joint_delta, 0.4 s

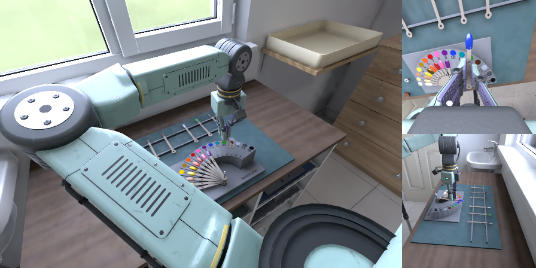R joints -31 107 85 117 73 86 109, 596 -210 122, 1 0 -100, -27 -96 0, 7. Torso joints 609. Base. Camera 273 91 546, 60 -38 -70, -57 -82 -3

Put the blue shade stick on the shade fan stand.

R384490461627489499516493 B500500500
